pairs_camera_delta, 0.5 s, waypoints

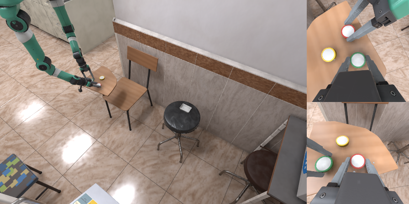R -505 -156 1626, 50 7 86, 70 56 -45, 49. L -583 -205 1665, 28 81 52, -77 51 -38, 49. Base. Camera 1880, -2 -62 -79

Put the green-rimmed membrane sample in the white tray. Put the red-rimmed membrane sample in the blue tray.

R: position x=+14 y=-22 z=-84 rotation rx=+0.4 ry=+5.2 rz=+8.9 grip=-2 | L: position x=+11 y=-43 z=-25 rotation rx=-0.2 ry=-4.7 rz=-8.6 grip=-3 | base forward=+0 left=+0 turn_left=+0.0
